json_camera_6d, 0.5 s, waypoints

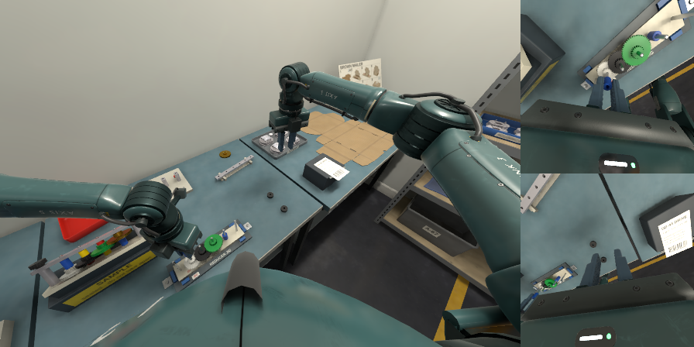R 85 -92 582, 0 71 70, 93 -26 26, 26. L -191 200 444, 0 72 70, 97 17 -18, 14. Base. Camera 542, 0 -72 -70
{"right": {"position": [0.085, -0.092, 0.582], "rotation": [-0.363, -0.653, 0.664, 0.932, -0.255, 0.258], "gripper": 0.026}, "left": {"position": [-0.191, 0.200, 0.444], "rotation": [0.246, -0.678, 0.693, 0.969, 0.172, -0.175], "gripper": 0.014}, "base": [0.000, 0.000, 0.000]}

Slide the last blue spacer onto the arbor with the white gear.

{"right": {"position": [0.085, -0.092, 0.582], "rotation": [-0.363, -0.653, 0.664, 0.932, -0.255, 0.258], "gripper": 0.026}, "left": {"position": [-0.191, 0.205, 0.451], "rotation": [0.329, -0.660, 0.675, 0.944, 0.230, -0.235], "gripper": 0.000}, "base": [0.000, 0.000, 0.000]}
